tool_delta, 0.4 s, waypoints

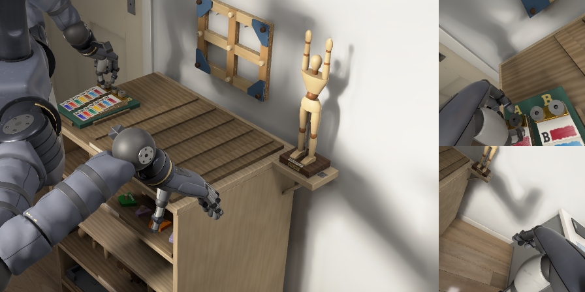R -40 852 1114, 0 100 0, 84 0 55, 96, tips 15 -12 123, 21 106 124, 4 106 125, -13 107 122, -28 104 102. L -305 1030 2018, 0 100 -1, -56 0 -83, 15, tips 16 -25 125, 15 -68 125, 6 -43 69, -10 -40 60, -22 -39 55. Base. Camera 1109, 2 53 85, 100 -4 0

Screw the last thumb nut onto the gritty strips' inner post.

R501501500500500500500 L498501500501499432499t499500500i500500500m500500503r500499505l501500502 B501500500
